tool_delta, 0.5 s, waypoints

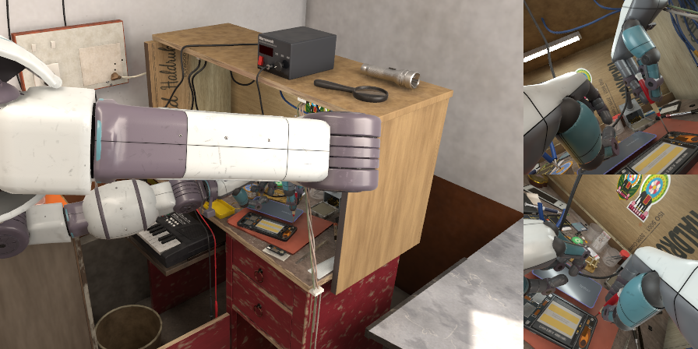R 111 735 1219, 1 100 6, 46 -6 88, 0, tips 22 44 153, 25 70 155, 9 56 79. L 42 762 1286, 70 65 27, -54 74 -39, 0, tips 24 -45 133, 27 -72 135, 9 -54 93. Base. Camera 1592, 1 47 88, 100 -3 0

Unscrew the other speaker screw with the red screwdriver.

R499501499500504469500t502513496i502486495m500500500 L500499500500500500500t500500500i500500500m500500499 B500500500
